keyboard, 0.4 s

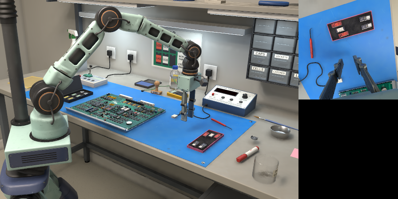R 173 543 1264, 0 100 1, -61 1 -79, 40. Base. Camera 617, 0 35 94, 100 -1 0

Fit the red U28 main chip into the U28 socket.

> d85 f2 s56 z6
